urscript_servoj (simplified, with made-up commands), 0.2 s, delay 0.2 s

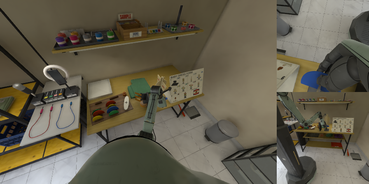R joints 26 21 96 -19 -102 160, 582 -347 948, 64 -43 -64, -73 -9 -68, 0, tips 18 48 148, 28 65 150, 6 65 150, -14 52 67. Torso joints 702. Base. Head -10 49. Camera 106 -13 1679, 64 -11 -76, -17 -99 0
servoj([0.4549, 0.3636, 1.6760, -0.3380, -1.7744, 2.7977])
rq_move(255)
set_thumb([0.018, 0.048, 0.148])
set_index([0.028, 0.065, 0.150])
set_middle([0.006, 0.065, 0.150])
set_ring([-0.014, 0.052, 0.067])
set_torso([0.702])
set_base([0.000, 0.000, 0.0000])
set_head([-0.1734, 0.8595])

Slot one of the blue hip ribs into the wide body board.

servoj([0.4887, 0.3076, 1.7213, -0.2376, -1.6578, 2.8437])
set_thumb([0.021, 0.079, 0.134])
set_index([0.026, 0.047, 0.142])
set_middle([0.006, 0.051, 0.141])
set_ring([-0.013, 0.052, 0.067])
set_base([0.000, 0.000, 0.0005])
